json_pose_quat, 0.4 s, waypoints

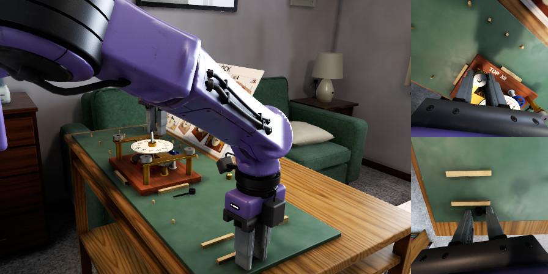R 447 -448 820, 0 0 -100, 99 17 0, 28. L 518 78 893, 0 0 -100, 41 -91 0, 27. Base. Camera 109 -820 1179, 52 80 -30, 84 -54 3
{"right": {"position": [0.447, -0.448, 0.820], "rotation": [0.000, -0.645, -0.764, 0.000], "gripper": 0.028}, "left": {"position": [0.518, 0.078, 0.893], "rotation": [0.002, -0.978, -0.209, -0.001], "gripper": 0.027}, "base": [0.000, 0.000, 0.000]}

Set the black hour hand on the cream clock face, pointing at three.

{"left": {"position": [0.517, 0.077, 0.894], "rotation": [0.002, -0.999, -0.036, -0.002], "gripper": 0.000}}
